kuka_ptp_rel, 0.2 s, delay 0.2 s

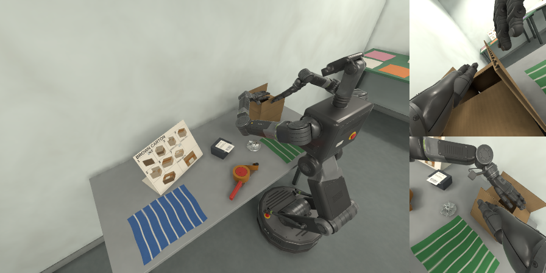R joints 68 44 -52 128 79 -91 59, 344 -90 1079, -32 17 -93, 89 40 -23, 30, tips 56 104 75, 27 144 97, 4 153 102, -18 145 98, -40 123 85. L joints 67 16 -66 63 110 -49 -56, 563 -74 992, 7 -42 -90, -14 89 -43, 28, tips 56 -104 74, 27 -143 96, 4 -150 106, -17 -145 97, -39 -120 89. Torso joints 349. Base. Camera -389 914 1876, 67 -33 -67, -50 -86 -8

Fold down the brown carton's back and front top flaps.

R: GRIP(29.7)
L: PTP_REL {A1 -0.05, A2 -0.03, A3 0.01, A4 -0.04, A5 -0.02, A6 0.02, A7 -0.05}
L: GRIP(27.9)
